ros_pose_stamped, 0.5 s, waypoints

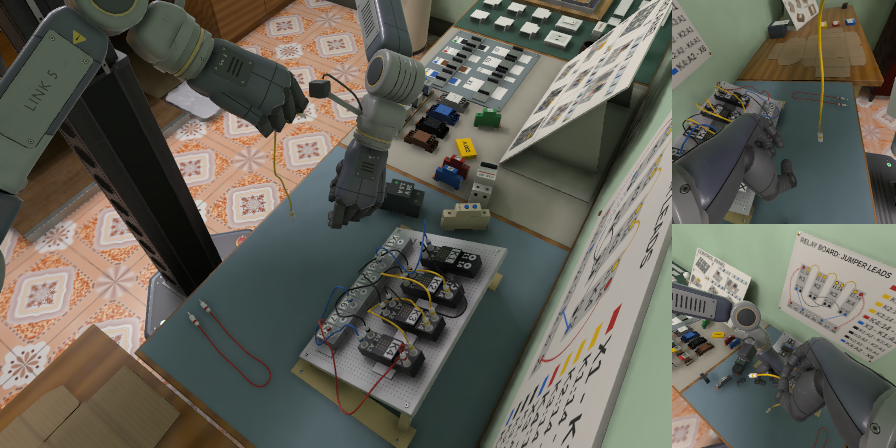R 395 20 338, -9 35 -93, 97 26 1, 0, tips 18 39 107, 19 51 108, 7 45 64, -10 42 57, -21 42 52. L 443 51 133, -39 -13 -91, -53 84 11, 9, tips 18 -30 107, 18 -64 108, 6 -44 74, -10 -40 66, -21 -39 60. Base. Camera 746 -315 734, -37 46 -80, 82 58 -5
right_pose: {position: {x: 0.3949, y: 0.0203, z: 0.3381}, orientation: {x: -0.597, y: -0.781, z: -0.114, w: 0.144}}
right_gripper: {position: 0.0000}
right_thumb: {thumb_x: 0.0177, thumb_y: 0.0394, thumb_z: 0.1067}
right_index: {index_x: 0.0194, index_y: 0.0510, index_z: 0.1075}
right_middle: {middle_x: 0.0068, middle_y: 0.0445, middle_z: 0.0645}
right_ring: {ring_x: -0.0099, ring_y: 0.0425, ring_z: 0.0574}
right_little: {little_x: -0.0214, little_y: 0.0415, little_z: 0.0522}
left_pose: {position: {x: 0.4432, y: 0.0513, z: 0.1329}, orientation: {x: 0.280, y: -0.936, z: 0.005, w: 0.212}}
left_gripper: {position: 0.0092}
left_thumb: {thumb_x: 0.0176, thumb_y: -0.0297, thumb_z: 0.1066}
left_index: {index_x: 0.0176, index_y: -0.0644, index_z: 0.1075}
left_middle: {middle_x: 0.0061, middle_y: -0.0435, middle_z: 0.0745}
left_ring: {ring_x: -0.0101, ring_y: -0.0400, ring_z: 0.0662}
left_little: {little_x: -0.0212, little_y: -0.0393, little_z: 0.0598}
base: {forward: 0.0000, left: 0.0000, turn_left: 0.000}

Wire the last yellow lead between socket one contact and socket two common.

right_thumb: {thumb_x: 0.0184, thumb_y: 0.0443, thumb_z: 0.1042}
right_index: {index_x: 0.0201, index_y: 0.0470, index_z: 0.1051}
right_middle: {middle_x: 0.0068, middle_y: 0.0446, middle_z: 0.0645}
right_ring: {ring_x: -0.0100, ring_y: 0.0427, ring_z: 0.0572}
right_little: {little_x: -0.0207, little_y: 0.0407, little_z: 0.0529}
left_pose: {position: {x: 0.4384, y: 0.0234, z: 0.1329}, orientation: {x: 0.138, y: -0.963, z: -0.036, w: 0.227}}
left_gripper: {position: 0.0098}
left_thumb: {thumb_x: 0.0175, thumb_y: -0.0289, thumb_z: 0.1069}
left_index: {index_x: 0.0175, index_y: -0.0649, index_z: 0.1079}
left_middle: {middle_x: 0.0063, middle_y: -0.0437, middle_z: 0.0744}
left_ring: {ring_x: -0.0102, ring_y: -0.0400, ring_z: 0.0660}
left_little: {little_x: -0.0209, little_y: -0.0393, little_z: 0.0598}
base: {forward: -0.0006, left: 0.0002, turn_left: 0.000}
